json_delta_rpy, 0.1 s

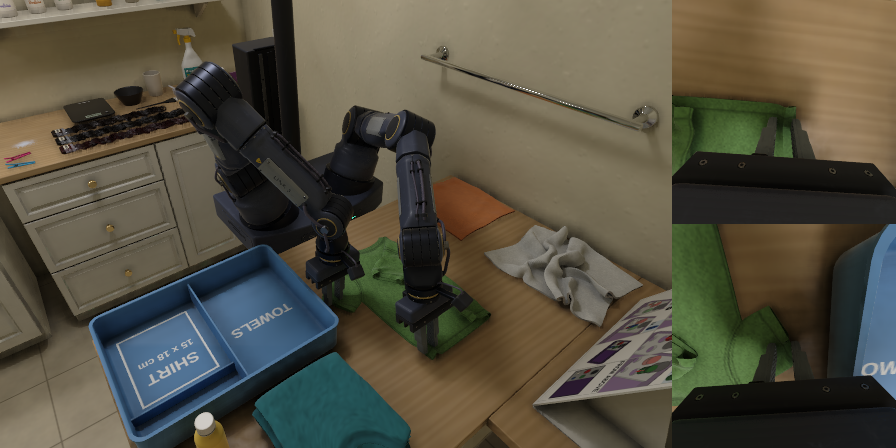R 423 -188 14, 0 0 -100, -1 -100 0, 19. L 641 -115 16, 24 0 -97, -1 -100 0, 19. Base. Camera 964 -587 733, -63 48 -61, 60 80 0

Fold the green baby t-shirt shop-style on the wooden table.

{"right": {"position": {"x": -0.2, "y": 0.8, "z": 0.0}, "rotation": {"roll": -0.1, "pitch": -0.1, "yaw": 0.0}, "grip": 0.13}, "left": {"position": {"x": 0.2, "y": 1.2, "z": 0.0}, "rotation": {"roll": 0.1, "pitch": -0.1, "yaw": 0.0}, "grip": 0.12}}
